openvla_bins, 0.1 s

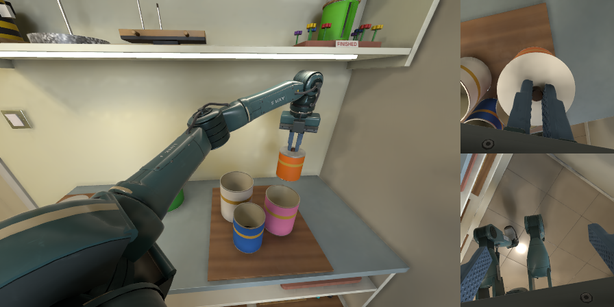R 374 177 116, 0 89 45, 76 30 -58, 110. L 223 -23 542, 5 82 56, 93 17 -33, 12. Base. Head 41 27. Camera 512, 0 -89 -45

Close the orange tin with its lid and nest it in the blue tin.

128 128 128 128 128 128 255 124 128 113 128 129 129 1 128 128 128 128 128
